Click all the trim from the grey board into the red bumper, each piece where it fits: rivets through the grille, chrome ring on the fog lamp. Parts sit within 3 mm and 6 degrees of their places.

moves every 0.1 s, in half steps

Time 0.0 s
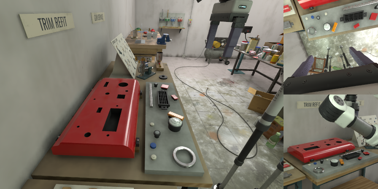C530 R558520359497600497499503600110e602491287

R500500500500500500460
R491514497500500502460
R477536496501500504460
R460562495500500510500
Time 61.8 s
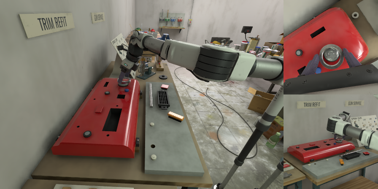C530 R474576423462591513533500594072e548524341

R489516504
R494522503
R498520500
R500514500
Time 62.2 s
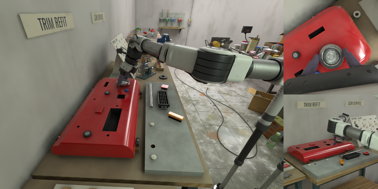C530 R473580423462591513533500594072e548526342

R500510500
R500508500
R500504500
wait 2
R500506500
R500512500
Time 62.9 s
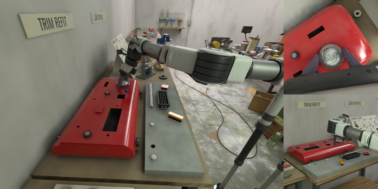C530 R473581423461591513533500594072e548526342

R500524500
R500536500
R500544500
R502550500
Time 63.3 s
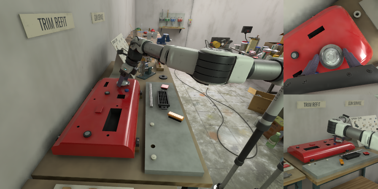C530 R473581423459590514533500594072e548527342

R500550500
hold
hold
R500520500
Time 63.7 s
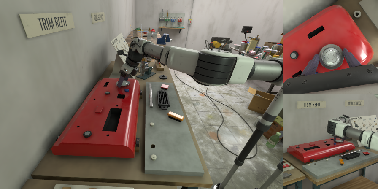C530 R473581423459590515534500594072e548527341

R500500500
R500494500
hold
hold
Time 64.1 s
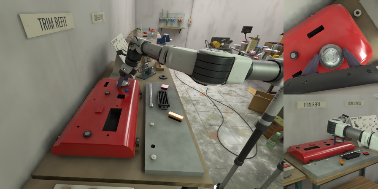C530 R473581423462591514534500594072e548527342

R500500500
R500504500500498500512
R500506500
hold
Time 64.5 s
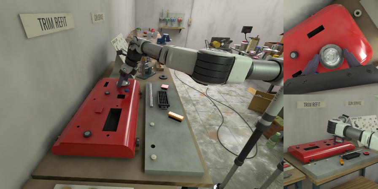C530 R473582423461591514533500594078e548527342

hold
hold
hold
R500498502
R504472501
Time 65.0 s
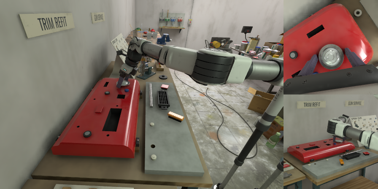C530 R473581423462591513533500594084e548527342

R515446505500500502475
R550454515
R586484525
R605500532500502502500
